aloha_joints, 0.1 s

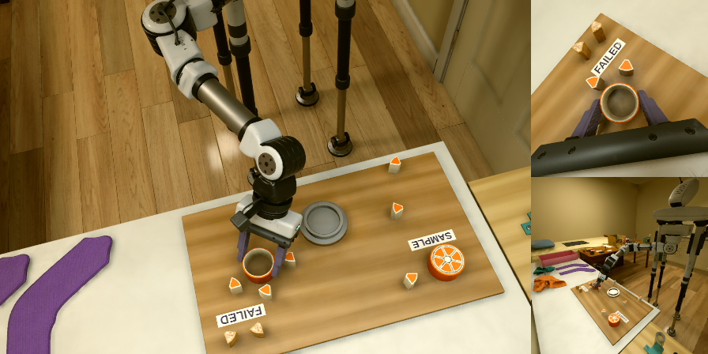R joints 79 84 -94 98 -126 76 72, 769 -349 42, 34 -39 -85, -75 -67 1, 61. Torso joints 577. Camera 1145 -407 963, -50 13 -85, 37 92 -8
[1.384, 1.473, -1.648, 1.709, -2.202, 1.318, 1.258, 0.55, 0.577]

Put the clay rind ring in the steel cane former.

[1.387, 1.497, -1.622, 1.721, -2.172, 1.339, 1.246, 0.54, 0.577]
